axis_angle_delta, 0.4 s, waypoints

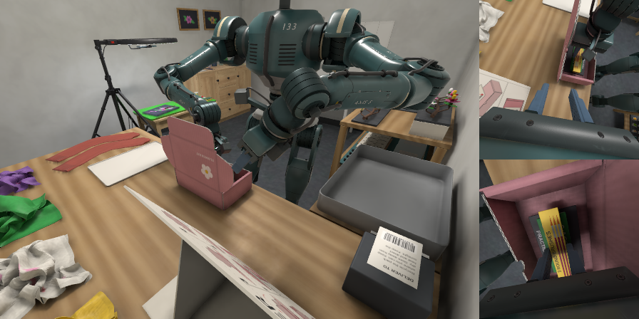R 441 -33 45, 0 -1 -100, 100 -10 0, 29. L 529 145 193, -5 -58 -82, -100 9 0, 40. Base. Camera 886 370 450, -72 -48 -51, -55 84 -2

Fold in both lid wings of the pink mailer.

right position: 0.0 0.0 -0.3; rotation: -0.76 -0.65 -0.03 0.2; gripper: 4.1
left position: 0.0 0.0 0.0
base: 0.0 0.0 0.0
